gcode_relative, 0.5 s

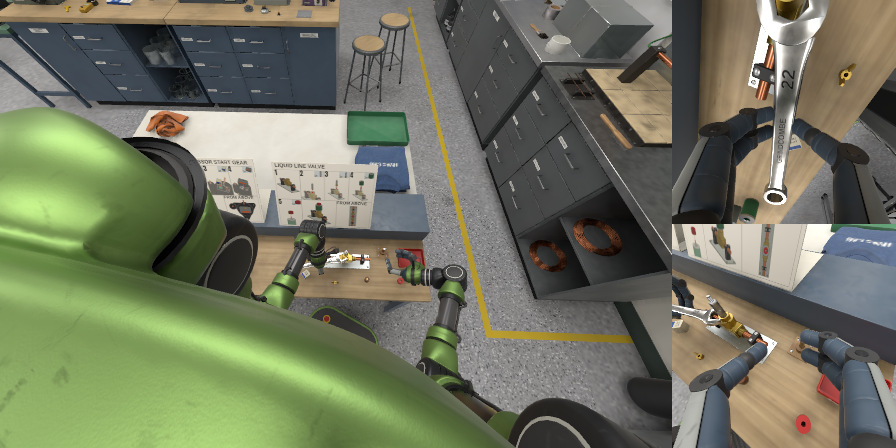R 451 -38 947, 40 72 -57, 88 -48 0, 36, tips 0 -27 146, 12 26 147, -12 26 146. L 306 232 872, 6 7 -100, -75 -65 -9, 16, tips 0 16 144, 12 -17 146, -12 -17 146. Base. Head 29 63. Camera 88 30 1818, 40 22 -89, 48 -88 0

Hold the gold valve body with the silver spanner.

T1 G91 G1 X0.0 Y0.0 Z0.0 A0.0 B0.0 C0.0 S36.4
T2 G91 G1 X10.5 Y-6.8 Z-2.1 A0.0 B0.2 C0.0 S1.8
